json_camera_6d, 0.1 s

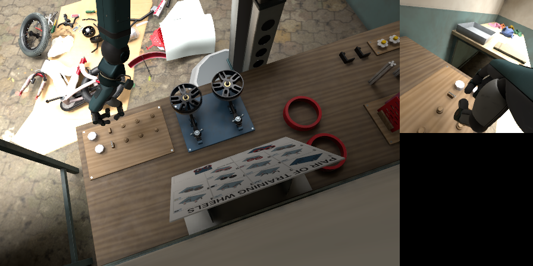R -287 -38 807, 21 64 74, -88 45 -14, 5, tips 18 32 107, 18 61 108, 6 44 75. Base. Camera 825, -7 -34 -94
{"arm": {"position": [-0.287, -0.038, 0.807], "rotation": [0.419, 0.624, -0.660, -0.884, 0.446, -0.140], "gripper": 0.005, "thumb": [0.018, 0.032, 0.107], "index": [0.018, 0.061, 0.108], "middle": [0.006, 0.044, 0.075]}, "base": [0.000, 0.000, 0.000]}

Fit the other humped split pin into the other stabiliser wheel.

{"arm": {"position": [-0.318, -0.024, 0.816], "rotation": [0.288, 0.616, -0.733, -0.934, 0.350, -0.073], "gripper": 0.005, "thumb": [0.018, 0.032, 0.107], "index": [0.018, 0.061, 0.108], "middle": [0.006, 0.044, 0.074]}, "base": [0.000, 0.000, 0.001]}
